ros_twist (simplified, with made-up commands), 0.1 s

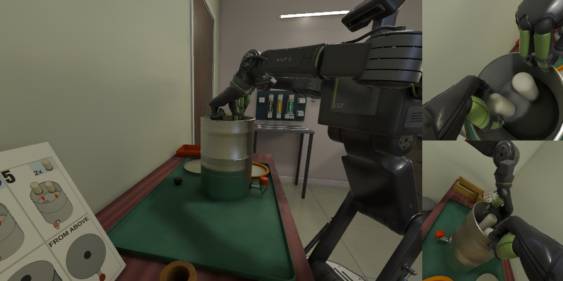R 436 -198 280, 20 16 -97, 73 63 26, 0, tips 14 41 124, 23 54 126, 5 54 125, -10 43 56, -22 42 51. L 542 -103 255, 0 0 -100, -68 73 0, 39, tips 15 -10 125, 15 -84 126, 7 -43 72, -9 -39 62, -21 -38 57. Base. Camera 766 503 359, -28 -93 -23, -96 28 1

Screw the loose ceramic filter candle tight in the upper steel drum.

right_twist: {linear: {x: 0.000, y: 0.000, z: 0.000}, angular: {x: 0.00, y: 0.00, z: 0.00}}
right_gripper: {position: 0.000}
right_thumb: {thumb_x: 0.000, thumb_y: 0.000, thumb_z: 0.000}
right_index: {index_x: 0.000, index_y: 0.000, index_z: 0.000}
right_middle: {middle_x: 0.000, middle_y: 0.000, middle_z: 0.000}
right_ring: {ring_x: 0.000, ring_y: 0.000, ring_z: 0.000}
right_little: {little_x: 0.000, little_y: 0.000, little_z: 0.000}
left_twist: {linear: {x: 0.001, y: -0.002, z: -0.004}, angular: {x: -0.01, y: 0.02, z: 1.89}}
left_gripper: {position: 0.039}
left_thumb: {thumb_x: 0.000, thumb_y: 0.000, thumb_z: 0.000}
left_index: {index_x: 0.000, index_y: 0.000, index_z: 0.000}
left_middle: {middle_x: -0.010, middle_y: 0.000, middle_z: 0.011}
left_ring: {ring_x: 0.001, ring_y: 0.001, ring_z: 0.014}
left_little: {little_x: 0.000, little_y: 0.000, little_z: 0.000}
cmd_vel: {linear: {x: 0.000, y: 0.000}, angular: {z: 0.00}}
